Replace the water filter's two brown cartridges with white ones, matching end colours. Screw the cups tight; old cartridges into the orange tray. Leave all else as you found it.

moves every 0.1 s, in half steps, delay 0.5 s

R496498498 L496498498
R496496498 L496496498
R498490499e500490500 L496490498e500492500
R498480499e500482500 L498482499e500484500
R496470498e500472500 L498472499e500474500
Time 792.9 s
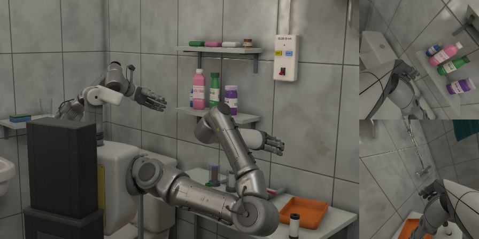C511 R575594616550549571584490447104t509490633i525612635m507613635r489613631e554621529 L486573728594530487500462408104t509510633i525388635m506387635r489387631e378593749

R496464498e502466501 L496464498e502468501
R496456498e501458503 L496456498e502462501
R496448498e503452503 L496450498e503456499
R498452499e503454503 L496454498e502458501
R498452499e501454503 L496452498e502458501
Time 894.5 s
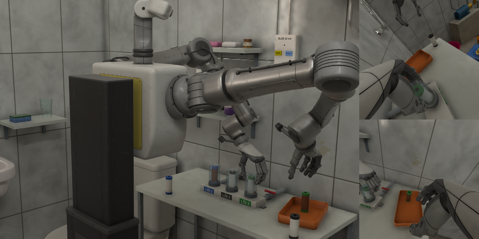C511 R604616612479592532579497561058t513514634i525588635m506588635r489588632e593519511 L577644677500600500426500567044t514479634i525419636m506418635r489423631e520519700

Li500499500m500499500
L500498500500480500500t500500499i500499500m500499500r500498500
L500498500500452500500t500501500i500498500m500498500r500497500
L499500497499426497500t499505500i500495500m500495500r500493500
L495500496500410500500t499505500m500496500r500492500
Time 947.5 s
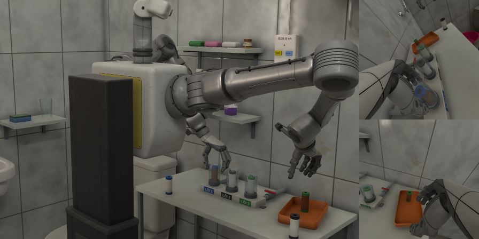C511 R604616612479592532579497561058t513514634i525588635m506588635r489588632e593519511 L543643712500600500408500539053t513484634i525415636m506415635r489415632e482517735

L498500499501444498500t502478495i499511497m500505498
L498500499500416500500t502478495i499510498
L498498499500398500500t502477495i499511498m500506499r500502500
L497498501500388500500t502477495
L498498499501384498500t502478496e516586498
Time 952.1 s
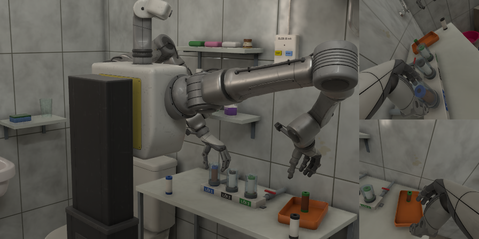C511 R604616612479592532579497561058t513514634i525588635m506588635r489588632e592519511 L543643712500600500408500539056t513485634i525413636m506413636r489413632e482517735

L499500497500472500500t501487497i499505498m500504498
L497500497500444500500t502478496i499509498m500505498
L497498497498416499500t502476495
L496498498498398499500t502477496i499509499m500505499r500501500e424610544
L496496498501388498500t502477496e475600520
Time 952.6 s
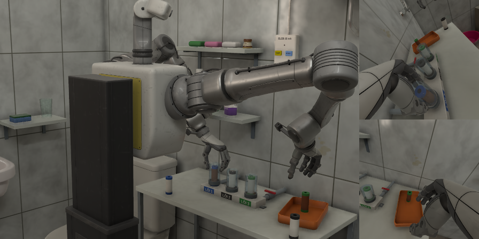C511 R604616612479592532579497561058t513514634i525588635m506588635r489588632e592519511 L543643712500600500407500538046t513483634i525420636m506420636r489421632e482517735

L499496497503386499500t502479496i499511498m500507498
L502496496503384499500t501480496
L501498498500384500500t501481496
L500498500502386501500t501480496
L497498501502388501500t501480496
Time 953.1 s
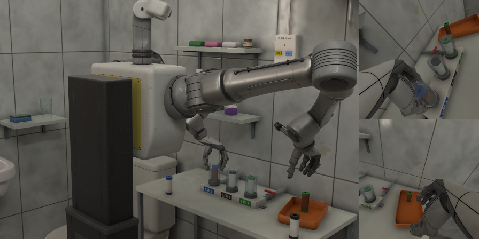C511 R604616612479592532579497561058t513514634i525588635m506588635r489588632e592519511 L543643712499600499404499473044t514480634i525420636m506420636r489425632e467532744

L496496498502386501500t501480496
L497496497502388501500t501480496e561534462
L497498497502404501500t501480496e560504464
L498496499502426501500t501480496e553478470
L500496500502458501500t501480496
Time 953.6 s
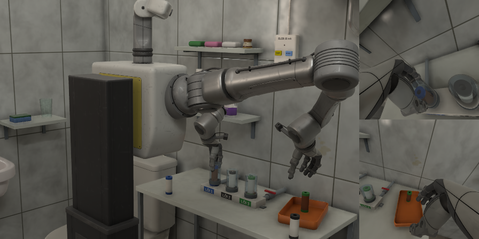C511 R604616612479592532579497561058t513514634i525588635m506588635r489588632e593518511 L543642712500600499484499401043t514479634i525420636m506420636r489426632e481553738

Lt501480496
L496498500500498500500t501480496
Lt501480496
L497496501t501480496
L500490500500506500500t501480496
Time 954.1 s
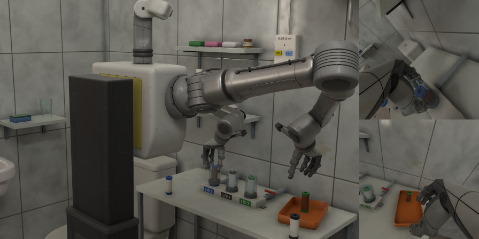C511 R604616612479592532579497561058t513514634i525588635m506588635r489588632e593519511 L543642712500600500556500417043t514479634i525420636m506420636r489426632e493554731

L498482499500512500500t501480496
L498472499500522500500t501480496
L496460498500530500500t501480496
L496454500500534500500t501480496
R495498502 L497450501500536500500t501480496i498512497
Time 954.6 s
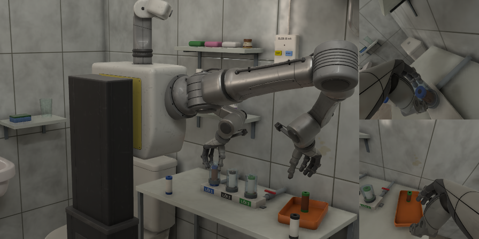C511 R604616612479592532579497561058t513514634i525588635m506588635r489588632e593519511 L543641712500600500555500417043t514479634i525420636m506420636r489426632e494554731

R488500514 L497450501500538500500t501480496
R479500530 L496450498500538500500t501480496
R465502553500502500500 L497450501500538500500t501480496
R451504573 L497452501500538500500t501480496i499512498
R443506587501504498500 L495452502500538500500t501480496
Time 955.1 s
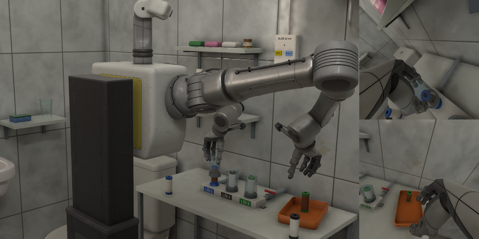C511 R604616612479592532579497561058t513514634i525588635m506588635r489588632e593519511 L543631712500600500531500405043t514479634i525420636m506420636r489426632e491544734

R441504592 L492454503500538500500t501480496
R438504594500502500500 L478466512498536499500t501480496
R438504594500502500500e548540632 L461480521498538499500t501480496
R436506593 L444490531500538500500t501480496
R438504594501502498500 L436496536500538500500t501480496
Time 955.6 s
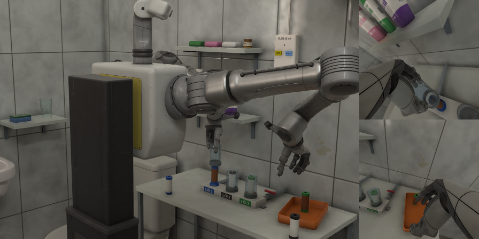C511 R595618627479592532580497560058t513514634i525588635m506588635r489588632e603524525 L543619712500600501497501400043t514479634i525420635m506420636r489426632e484531737

R438506594500504500500 L433500537500538500500t501480496
R438506594 L434498536500538500500t501480496
R439506592501502498500e496534637 L434498536500536500500t501480496
R441506592501504498500e487530633 L436500536498536499500t501480496
R441504592 L435500538498538499500t501481496
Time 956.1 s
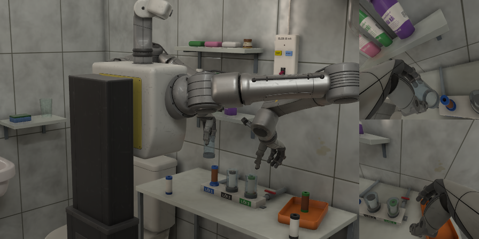C511 R580619652480592533581497558058t513514634i525588635m506588635r489588632e615535557 L533614718500600500462500407043t514479634i525420635m506420636r489426632e465523744

R439506592500502500500 L435500538500538500500t501481496
R440504590500502500500 L436498536500538500500t501480496
R441506591 L436498535500536500500t500480496
R444506590503504499500 L439498533500534500500t500480496e412484473
R445508588 L444500531500532500500t500480496e429484473
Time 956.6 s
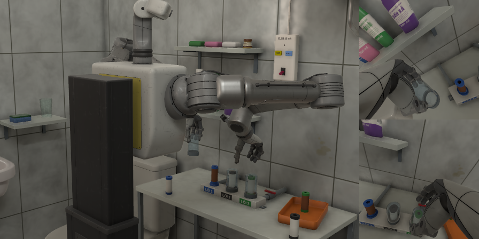C511 R566621675481592533583497556058t513514634i525588635m506588635r489588632e614543585 L518614727500600500436500423043t514479634i525420635m506420636r489426632e440520746

R451520577 L459498522500526500500t500480496
R459536563500502500500 L474498515500518500500t500480496
R476550538 L489498506t500480496
R490558515 Lt500481496
R499562502 Lt500481496
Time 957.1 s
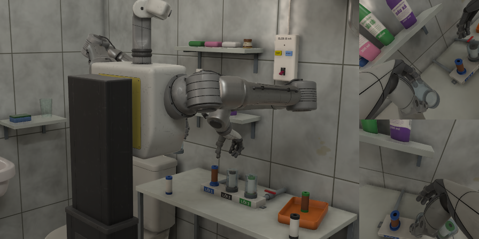C511 R550623699482593533584497554058t513514634i525588635m506588635r489588632e604551614 L501614737500600500414500449043t514479634i525420635m506420636r489426632e411516741

R501558498 Lt500480496
R500550496 Lt500480496
R500536496 Lt500480496
R500520496 Lt500481496
R501506498 Lt500481496
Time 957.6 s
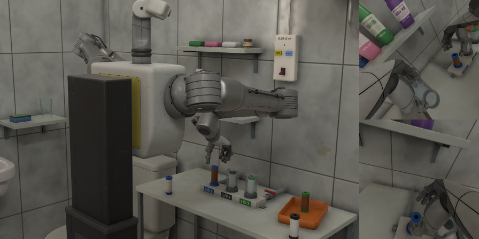C511 R543635712482593533585498553058t513514634i525588635m506588635r489588632e593560628 L496615741500600500409500459043t514479634i525420635m506420636r489426632e403514738

Lt500480496
Lt500480496
Lt500480496
Lt500481496
R500496496 L500498494t500481496
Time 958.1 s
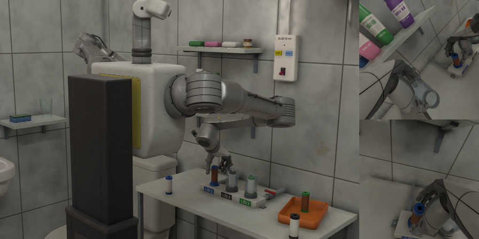C511 R543645712482593533585497553058t513514634i525588635m506588635r489588632e591567628 L496615741500600500409500459043t514479634i525420635m506420636r489426632e403514738

R502496494 Lt500480496
R502496494 Lt500480496
L502496494t500480496
Lt500481496
L500498496500502500500t500481496
Rt501503500i499497500m500497500r500497500 Lt500481496
Rt501507500i499493500m500493500r500493500 L499498497t500480496
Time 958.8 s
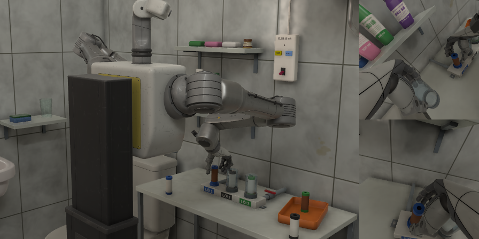C511 R543645712482593533585497553058t513514634i525588635m506588635r489588632e591567628 L497615740500600500409500459043t514479634i525420635m506420636r489426632e403514738

Rt502510500i500490500m500490500r500490500 Lt500480496
Rt502511500i500489500m500489500r500489500 Lt500481496
Rt502510500i500489500m500489500r500489500 Lt500481496
Rt501509500i500489500m500489500r500489500 Lt500481496
Rt501509500m500490500r500494500 Lt500480496
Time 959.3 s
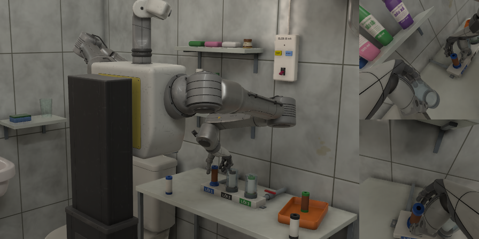C511 R543645712482593533585497553055t513515634i525586635m506587635r489587632e591567628 L497615740500600500409500459043t514479634i525420635m506420636r489426632e403514738

Rt500497500i500495500m500495500r500494500 Lt499480496
Rt500505499i499496499m500498499r500495500 Lt499481496
Rt502523492i498488495m500494496 Lt499481496
Rt505540483i497480492m500490495 Lt499481496
Rt506544479i497477490m499487494 Lt499480496
